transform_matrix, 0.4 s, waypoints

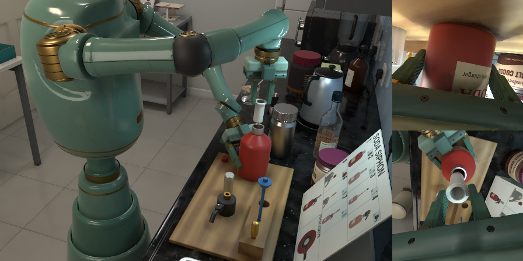R 520 -46 276, 0 0 -100, 97 24 0, 34. L 521 -43 59, 47 -74 -48, 84 54 1, 92. Base. Camera 465 -1059 740, -11 86 -50, 99 15 4
right matrix: -0.241 0.970 0.002 0.520 0.970 0.241 0.001 -0.046 0.001 0.002 -1.000 0.276; gripper: 0.034
left matrix: -0.253 0.844 0.473 0.521 0.408 0.536 -0.739 -0.043 -0.878 0.006 -0.479 0.059; gripper: 0.092
base: 0.000 0.000 0.000

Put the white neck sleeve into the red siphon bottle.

right matrix: -0.241 0.970 0.023 0.522 0.971 0.241 0.004 -0.046 -0.002 0.024 -1.000 0.254; gripper: 0.000
left matrix: -0.249 0.844 0.475 0.521 0.406 0.536 -0.740 -0.043 -0.879 0.008 -0.476 0.060; gripper: 0.082
